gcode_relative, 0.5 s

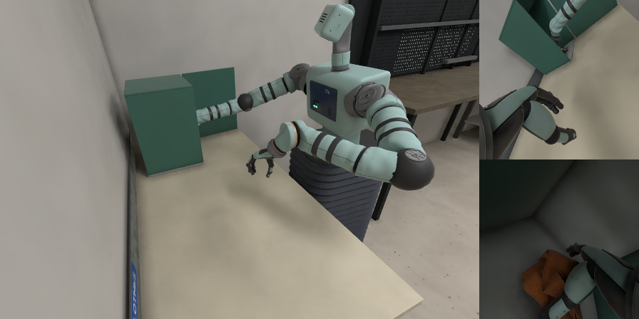R 744 -293 32, 14 0 -99, 99 0 14, 81, tips 13 -31 89, 18 110 90, 4 110 91. L 447 180 134, 4 -3 -100, -73 68 -5, 40, tips 13 -13 105, 18 -66 105, 3 -66 105. Base. Camera 689 807 590, -22 -83 -51, -96 28 -4

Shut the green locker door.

T1 G91 G1 X-18.9 Y-1.6 Z60.9 A0.3 B0.1 C1.6 S80.6
T1 M100 (thumb) 0.0 3.4 2.6
T1 M100 (index) 0.0 -7.6 6.1
T1 M100 (middle) 0.0 -6.9 6.1
